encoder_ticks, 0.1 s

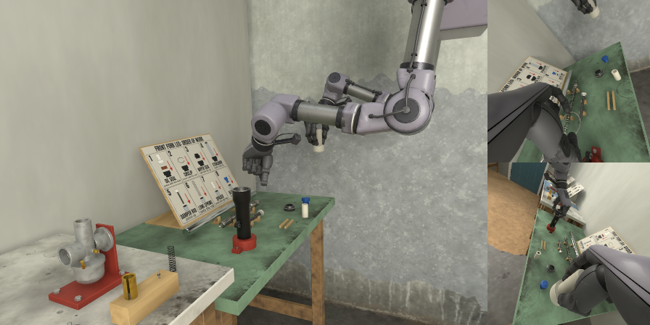R joints 1 1 114 34 -93 -51, 420 -179 234, -1 2 -100, 50 86 1, 20, tips 15 27 124, 22 61 125, 5 62 124, -12 43 56, -28 40 51. L joints 1 10 99 38 -71 -55, 466 251 167, 11 3 -99, -61 79 -4, 22, tips 15 -20 109, 23 -70 109, 5 -44 69, -12 -41 61, -27 -38 56. Torso joints 598. Base. Camera 21 1158 415, 47 -86 -18, -88 -47 -6
2056,2062,3344,2431,988,1470,20,15,27,124,22,61,125,5,62,124,-12,43,56,-28,40,51,2062,2167,3172,2485,1239,1419,22,15,-20,109,23,-70,109,5,-44,69,-12,-41,61,-27,-38,56,598,0,0,2048

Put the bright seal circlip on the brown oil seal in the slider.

2057,2061,3344,2430,987,1470,5,17,53,115,21,48,120,5,49,118,-12,43,56,-27,40,51,2097,2232,3164,2510,1213,1514,19,16,-22,108,23,-68,108,5,-44,69,-11,-41,62,-27,-38,56,598,0,0,2048
